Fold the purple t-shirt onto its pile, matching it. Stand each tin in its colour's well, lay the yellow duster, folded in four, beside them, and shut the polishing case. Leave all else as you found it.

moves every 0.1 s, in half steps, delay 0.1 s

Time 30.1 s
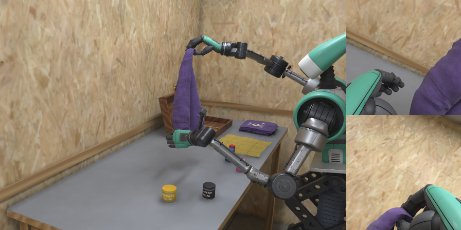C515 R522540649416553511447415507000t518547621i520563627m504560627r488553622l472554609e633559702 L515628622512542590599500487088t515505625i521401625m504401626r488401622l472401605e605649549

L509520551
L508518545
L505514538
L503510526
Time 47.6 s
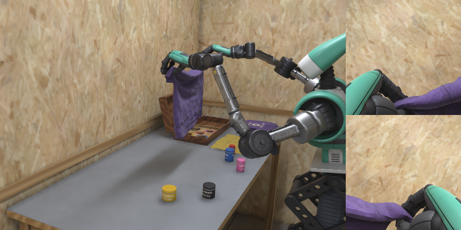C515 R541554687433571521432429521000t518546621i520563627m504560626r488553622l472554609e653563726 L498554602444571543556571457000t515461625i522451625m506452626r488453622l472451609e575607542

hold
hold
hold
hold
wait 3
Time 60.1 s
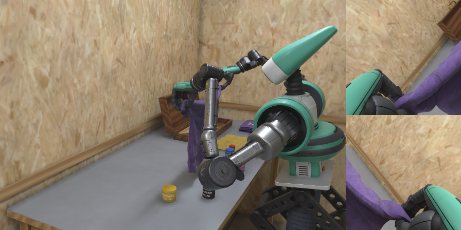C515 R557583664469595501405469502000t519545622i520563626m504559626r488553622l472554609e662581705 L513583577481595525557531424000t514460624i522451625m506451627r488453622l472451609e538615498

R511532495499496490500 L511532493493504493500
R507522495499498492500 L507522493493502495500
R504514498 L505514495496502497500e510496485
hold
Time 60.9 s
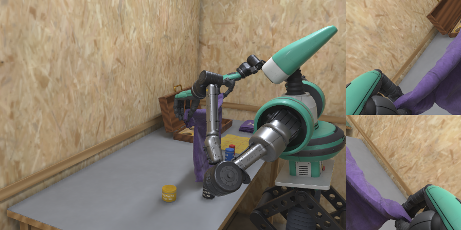C515 R561592662477597500403477499000t519545622i520562626m504558626r488553622l472554609e663582705 L516592574487597519556523420000t514460624i522451625m506451627r488453622l472451609e541618495

R500498500
hold
hold
hold
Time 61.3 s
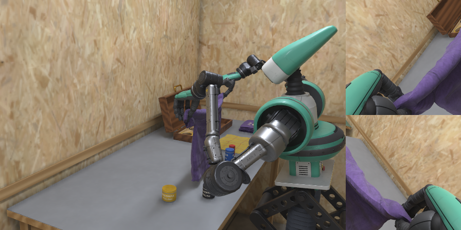C515 R561592662477597500403477499000t519545622i520562626m504558626r488553622l472554609e663582705 L516592574487597519556523420000t514460624i522451625m506451627r488453622l472451609e541618495

hold
hold
hold
hold
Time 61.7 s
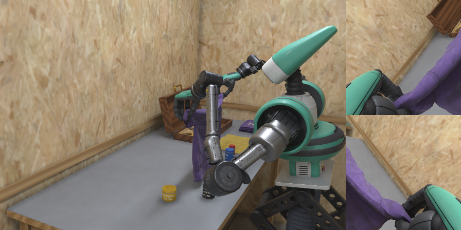C515 R561592662477597500403477499000t519545622i520562626m504558626r488553622l472554609e663582705 L516592574487597519556523420000t514460624i522451625m506451627r488453622l472451609e541618495

hold
hold
hold
hold
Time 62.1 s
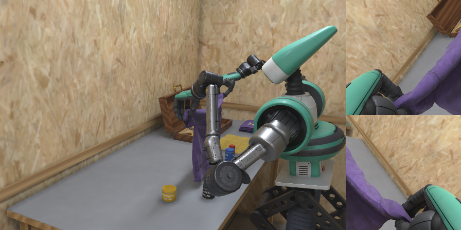C515 R561592662477597500403477499000t519545622i520562626m504558626r488553622l472554609e663582705 L516592574487597519556523420000t514460624i522451625m506451627r488453622l472451609e541618495

hold
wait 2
R498504500 L498504500
R498510502 L498510500
R494522503 L494520503
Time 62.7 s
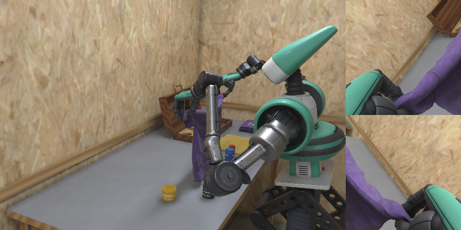C515 R560592662477597500403477499000t519545622i520562626m504558626r488553622l472554609e663582705 L516593574487597519556523420000t514460624i522451625m506451627r488453622l472451609e541618495

R493530505 L493530505500498500500
R489538505500502500500 L489540505
R485544508 L487544508500498500500
R481544508500502500500 L481544508500498500500
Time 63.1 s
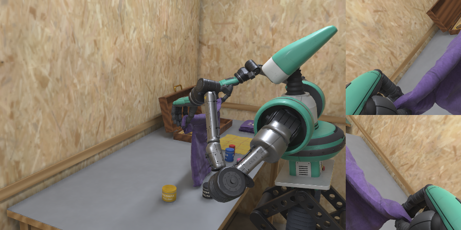C515 R558600663477597500403477500000t519545622i520562626m504558626r488553622l472554609e664583705 L514600576487597519557523421000t514460624i522451625m506451627r488453622l472451609e544622494

R479544511500502500500 L479542511500496500500
R475540513500504500500 L475540513
R472538516500504502500 L473538513500496502500
R470536516500504502500 L470538514500496502500
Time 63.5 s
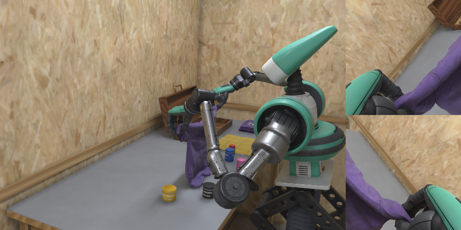C515 R554608665478597500403478501000t519545622i520562626m504558626r488553622l472554609e662585705 L510607578487597518558523422000t514460624i522451625m506451627r488453622l472451609e548627494

R470536514500504502500e482500504 L468536516500496500500
R468536516 L468536516500496500500
R468534516502504502500 L468534516500496502500
R468536516500506500500 L470536516500496502500
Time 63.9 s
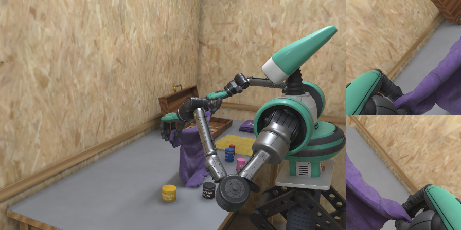C515 R548615669477597501403477504000t519545622i520562626m504558626r488553622l472554609e659586706 L503615581486597518560523423000t514460624i522451625m506451627r488453622l472451609e549629495

R470536516500506500500 L470534516502496502500
R468534516500504502500 L468534516502496500500
R468534516500504502500 L468534516500496500500
R468534516500504502500 L468534516500494502500
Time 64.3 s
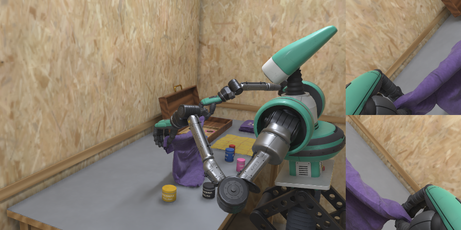C515 R540624672476597502403476507000t518545622i520562626m504558626r488553622l472554609e653587707 L495624585485597518562524426000t514460624i522451625m506451627r488453622l472451609e550632497

R468532516500504502500 L468534516
R466532518500506502500 L466532516502496502500
R464530517501506504500 L464530517502494502500
R466532516501506504500 L464530519502494502500
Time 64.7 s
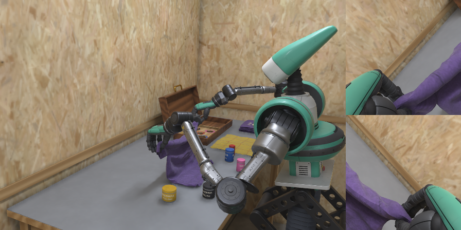C515 R533631676475597502404475511000t518545622i520562626m504559626r488553622l472554609e648590707 L488631588483597518565525428000t514460624i522451625m506451627r488453622l472451609e549634500

R466530518 L466530518502494504500
R466530518500504502500 L466530518
R464530519502506502500 L466532516502494502500
R464530517502506504500e471508498 L464530517502494502500
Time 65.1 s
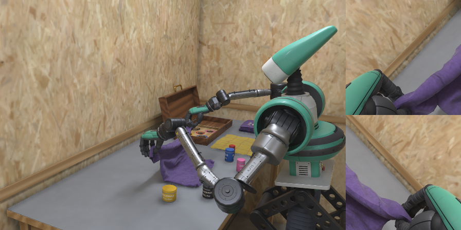C515 R527636679474597503404474513000t518545622i520562626m504559626r488553622l472554609e642592707 L482636592482596519567526430000t514460624i522451625m506451627r488453622l472451609e549636504

R464530517501506504500e469506496 L464530519502494502500
R466530518500506502500 L464530517502494502500
R466530518500506502500 L466532516500494502500
R464530519501506504500 L464528519501494504500
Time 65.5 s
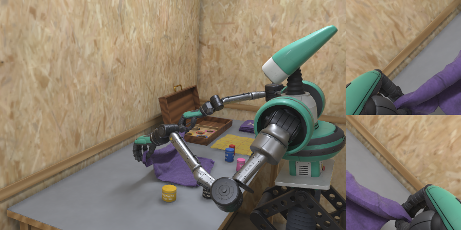C515 R519643683473596505405472517000t518545622i520562626m504559626r488553622l472554609e635594707 L474643596480596519569527433000t514460624i522451625m506451627r488453622l472451609e548638509

R464528517501506504500 L464528519502496504500
R464526519501506504500 L462526519502494504500
R462524519501506504500 L462524519502494504500
R460524519501506504500 L462522519502494504500
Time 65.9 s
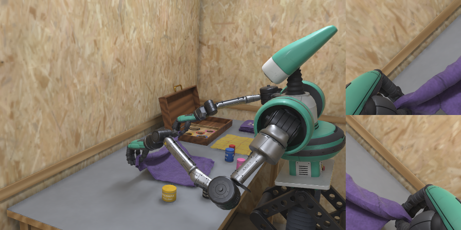C515 R510649688471595506407470521000t518545622i520562626m504559626r488553622l472554609e629597705 L465650600477595519571530437000t514460624i522451625m506451626r488453622l472451609e546640515

R460522519502506504500 L462524519502494504500
R460522521502506504500 L460524521502494502500
R462522521502506504500 L460522519502494504500
R466518518501506504500e470508488 L466518516502494504500
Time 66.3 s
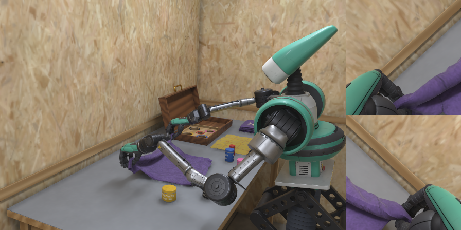C515 R503654691469595508408468524000t518545622i520562626m504559626r488553622l472554609e622601703 L458654604475595520573532440000t514460624i522451625m506451626r488453622l472451609e544640521

R472516514501506504500 L472516514502494504500
R479510511 L479510511
R487506506 L487506508
R494502503
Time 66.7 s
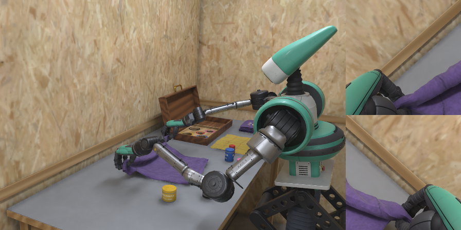C515 R496658695468594510410466527000t518545622i520562626m504559626r488553622l472554609e617603700 L452658607473594521575534443000t514460624i522451625m506451626r488453622l472451609e543640527

L500500500500498500500
R500498500500502502500
R500498500
hold
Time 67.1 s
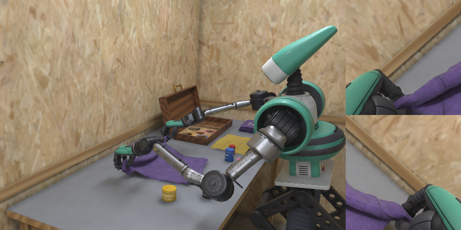C515 R496658695467594510410466528000t518545622i520562626m504559626r488553622l472554609e616603700 L451658608473594520575534443000t514460624i522451625m506451626r488453622l472451609e543640527

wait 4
R500500500500500498500 L500500500
R500500502499500496500 L498502500498500498500
R498502502497500492500 L496502501495500495500
R496502502497502490500 L496502502495498491500
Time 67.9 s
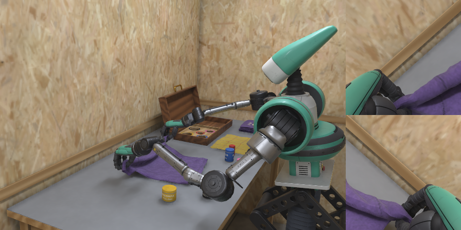C515 R496658695468594510410466528000t518545622i520562626m504559626r488553622l472554609e616603700 L451658608473594520575534443000t514460624i522451625m506451626r488453622l472451609e543640528

R494504501496502486500 L495502505492498487500
R492504503496502484500 L495506505490498485500
R492506503494502483500 L492504503488498487500
R492504503494502483500 L492504503488498487500
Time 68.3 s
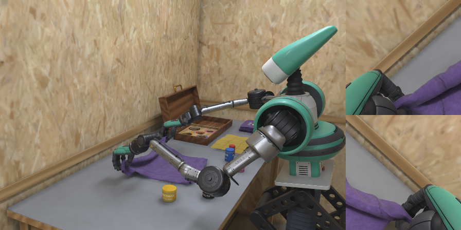C515 R495659695477597507408476530000t518545622i520562626m504559626r488553622l472554609e612601698 L450659608481597514578524442000t514460624i522451625m506451626r488453622l472451609e539637531

R494506503496502482500 L494504503490498485500
R496506501496502482500 L496506502490496485500
R498508500494504483500e472490483 L498510500490496485500
R500510498494504485500e476490485 L502510502490498485500
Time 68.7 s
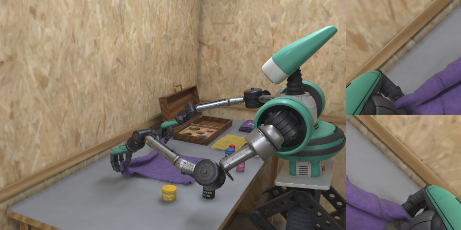C515 R494661696490599504406489532000t518545622i520562626m504559626r488553622l472554609e606599695 L449661608491599507581511443000t514460624i522451625m506451627r488453622l472451609e536633537

R504514498496504484500 L504512499490498485500
R508514497496502484500 L508514497490496487500
R509514495494502487500 L511514495491496489500
R513514492495502489500 L513512494493496491500
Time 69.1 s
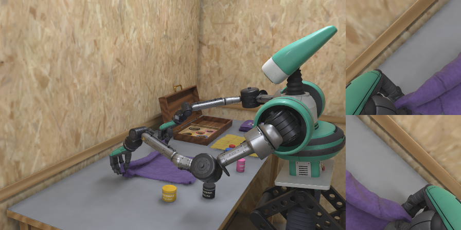C515 R495663695500600500406500534000t518545622i520562626m504559626r488553622l472554609e601598692 L450663608500600500583500444000t514460624i522451625m506451627r488453622l472451609e534630541

R517512490497504492500 L515512492495498493500
R519510490499504494500 L517510490497498494500
R521508491500502498500r500499500 L521508487500498498500
R521506489500502502500 L523506489500498502500
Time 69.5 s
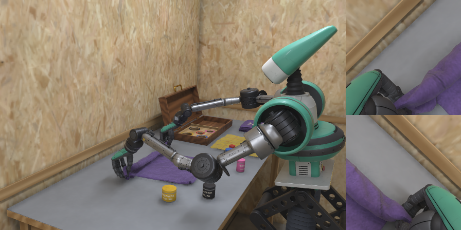C515 R498666694507600497407507536000t518545622i520562626m504558626r488553622l472554609e601599692 L453666607506600496584492446000t514460624i522451625m506451627r488453622l472451609e534630541

R521504491 L523506489501498504500
R519504490501500504500 L519502492
R513502494 L513500492502500502500
R510502497 L508500497
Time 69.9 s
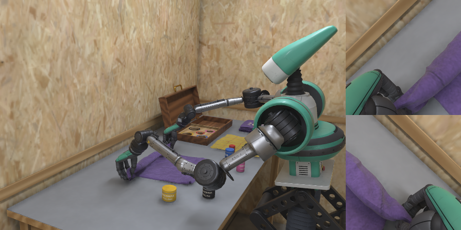C515 R502667692505600498407506537000t518545622i520562626m504558626r488552622l472554609e606599695 L458667604505600496585494447000t514460624i522451625m506451627r488453622l472451609e537634536

R504500499500502500500
hold
R500498498
hold
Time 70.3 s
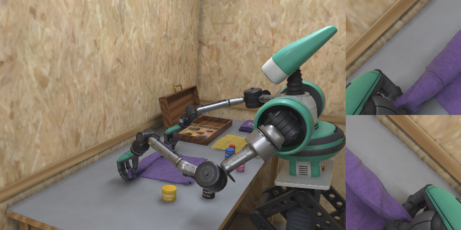C515 R504668691505600498408505538000t518545622i520562626m504558626r488552622l472554609e607599696 L459668604504600497584495447000t514460624i522451625m506451627r488453622l472451609e538635535

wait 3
R500500500t501523488i500480492m500491495r500501500l500501500 Lt505469484i497517492m499510494r500499500l500498500
Rt499508496i500491496m500499498r499509501l499508501 Lt503485493i498500499m498499497r499490501l498493501
Rt498485501i500506499m500511499r500517501l499515501 Lt501509500i500483502m498485500r499479501l498481501
Rt497474502i499513499m501512499r500520500l500518500 Lt501522501i500475501m499479500r499476501l500475500
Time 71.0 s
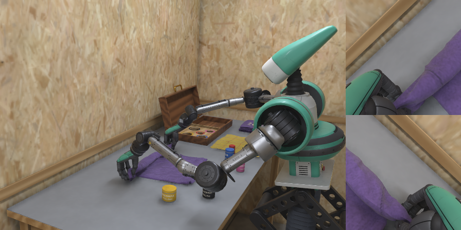C515 R503668691505600498408505538002t518544622i521562626m504560625r487557622l471559610e607599696 L459668604504600497584495447000t514459623i521448626m504449626r487448622l471447610e538635535

Rt497472502i500515500m500516500r501512499l501512499 Lt501526501i500480499m500481499r501485499
Rt499483501i500510500m500509500r500509499l501508499 Lt500517500i499488498m500487499r501492499
Rt500495500i500503500l501505499 Lt500506500i500496499m500493500r501495499l501495499
hold
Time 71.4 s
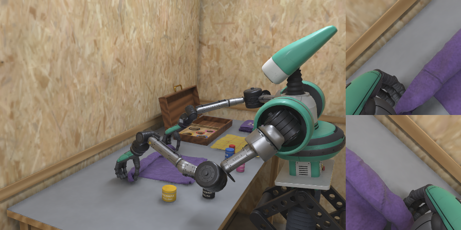C515 R503668691505600498408505538044t515517624i521576625m504575625r488574622l472575610e607599696 L459668604504600497584495447041t515482624i521425625m504427625r488428622l472424610e538635535

Lt500499500
Rl500501500 Lt500499500
hold
R500498500
hold
R500496500 L500496500
hold
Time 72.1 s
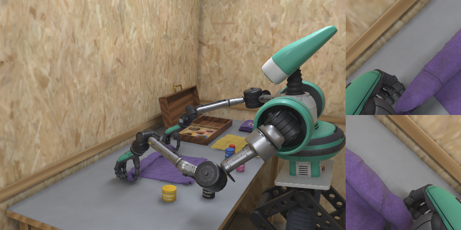C515 R503668691505600498408505538043t515518624i521576625m504576625r487576622l472578609e607599696 L459668604504600497584495447042t515482624i521424626m504425626r488424622l472422609e538635535

R502496500 L500496500
R502496500
R500496500 L502496498
hold
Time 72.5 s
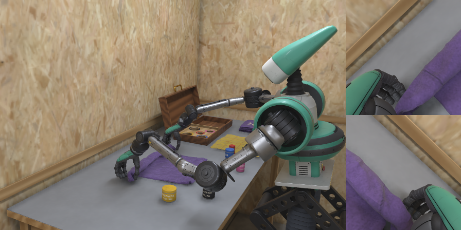C515 R504667691505600498408505538043t515518624i521576625m504576625r487576622l472578609e607599696 L459667604504600497584495447042t515482624i521424626m504425626r488424622l472422609e537635535

R500498500 L500496500
R500496500
L500496500
R502494500 L502494498
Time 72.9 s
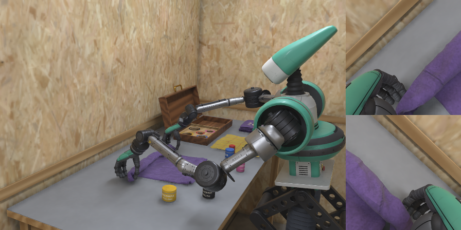C515 R503666691505600498408505538043t515518624i521576625m504576625r487576622l472578609e607599696 L459666604504600497584495447042t515482624i521424626m504425626r488424622l472422609e537635535

R502488500 L500488498
R504478501502500502500 L499478496502498502500
R506462503502500504500 L501462494502500504500
R509450505e516474512 L503452492502500504500
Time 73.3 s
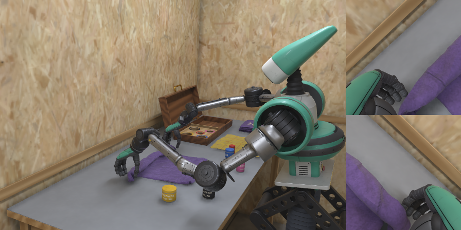C515 R504664691504600499408504538043t515518624i521576625m504576625r487576622l472578609e607598696 L459663603504600498585496447042t515482624i521424626m504425626r488424622l472422609e537634535

R511444505501500504500 L505444491502500504500
R516446500501498504500r500497500l500497500 L511446491t500498500i500501500m500501500r500502500l500502500
R521450493501498504500t500506500i500497500m500499500r500495500l500495500 L521450493501500504500t500494499i500504499m500502499
R524454485t500500501i500499500r500499500l500499500 L534456498t500499500i500501500m500501500
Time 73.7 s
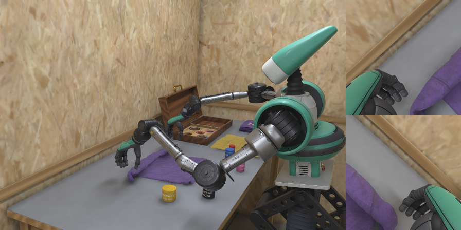C515 R506652692501600499407501537042t515518624i521576625m504576625r487575622l472576609e612593699 L460652601501600499585498447040t515481624i521425626m504426626r488425622l472423609e536633532

R531464476502498502500t500503500i500498500r500501500 L549464502502498502500t500499500i500501500m500501500
R536474467t501512498i500494499m500496500r500501500l500501500 L559474503t500501500
R542482462500498500500t500501500i500501500m500501500 L569482505
R543486460i500501501m500499501e528488511 L574486509
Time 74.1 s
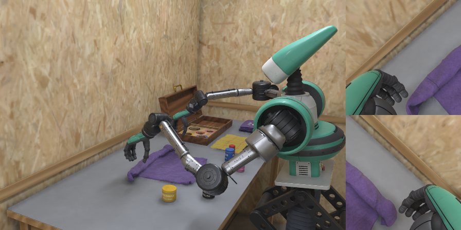C515 R513646686499600501407499536031t516526623i521571625m504573625r487574622l472576609e617591702 L470646602499600500585501448037t515479624i521427625m504427625r488426622l472424609e538635529

R545488458500496500500t499493501i500502501e528488511 L576486510500498498500
R545488458m500499500e525490509 L574486509
R545490458500496498500 L574490509498498498500
R541490458 L574492509
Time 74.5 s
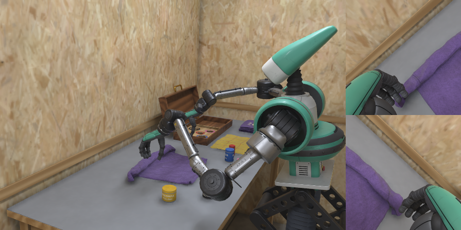C515 R522643678499600501406499534037t515521624i521573626m504573625r487574622l472575609e623589704 L486643603499600500586501449037t515479624i521427625m504427625r488426622l472424609e541639526

R541500460 L573500507500498500500
R540508463498496500500 L569508503
R538518465 L567518502500498498500
R538526465500496498500 L566528500
